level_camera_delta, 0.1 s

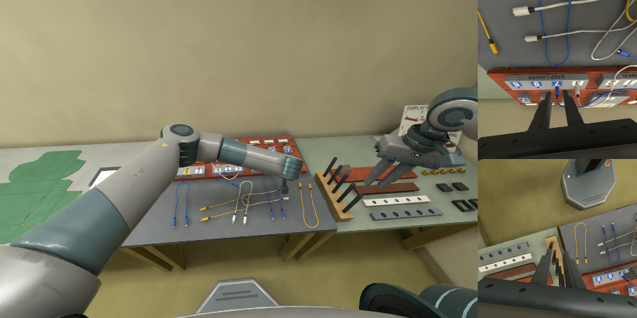R 436 425 295, 0 100 0, -94 0 35, 26. L 153 577 508, -4 72 69, -98 10 -15, 26. Base. Camera 687, 0 73 69, 100 0 0

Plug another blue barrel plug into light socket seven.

R500500500 L469494470479480476500 B500500500
